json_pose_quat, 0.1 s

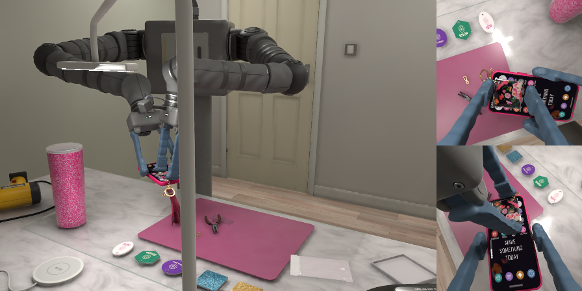R 565 65 137, 44 43 -79, 70 -71 0, 80. L 607 99 144, 14 -15 -98, -72 -69 0, 56. Camera 1478 416 446, -95 -20 -25, -21 98 0
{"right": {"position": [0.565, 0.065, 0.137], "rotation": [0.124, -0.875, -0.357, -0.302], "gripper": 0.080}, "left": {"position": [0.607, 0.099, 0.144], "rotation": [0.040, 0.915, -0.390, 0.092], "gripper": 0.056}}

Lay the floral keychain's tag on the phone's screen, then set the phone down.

{"right": {"rotation": [0.124, -0.875, -0.357, -0.303], "gripper": 0.070}, "left": {"position": [0.608, 0.100, 0.144], "rotation": [0.041, 0.915, -0.390, 0.095], "gripper": 0.059}}
